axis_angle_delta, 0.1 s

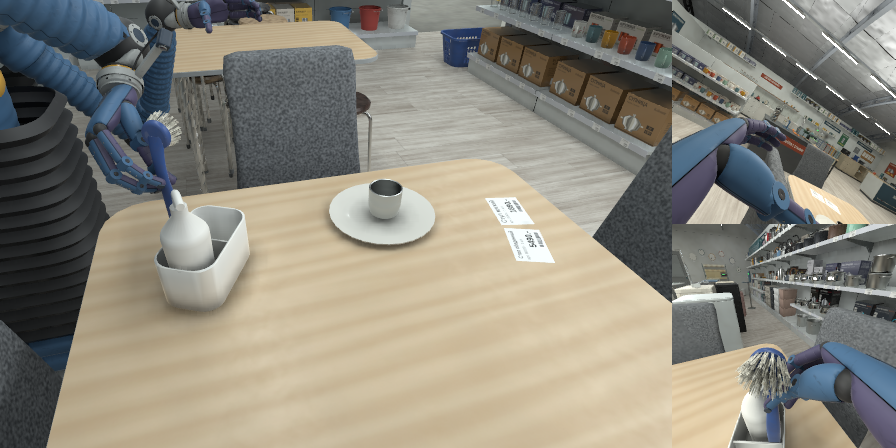R 507 -569 950, 47 -50 -73, -70 -71 4, 7, tips 15 30 144, 24 52 142, 5 51 142, -10 46 138. L 674 11 1042, 40 -91 -10, -90 -38 -23, 116, tips 15 27 139, 23 -111 142, 6 -111 142, -11 -111 137. Camera 601 -1165 1282, 22 77 -60, 96 -27 1

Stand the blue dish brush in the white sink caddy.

right position: -0.1 -0.1 -2.1; rotation: 0.94 0.07 -0.34 1.5; gripper: 0.0; thumb: 0.4 1.6 -0.1; index: -0.4 -1.4 -0.6; middle: 0.0 -0.1 0.0
left position: 0.0 0.1 0.0; rotation: -0.85 -0.52 -0.07 0.1
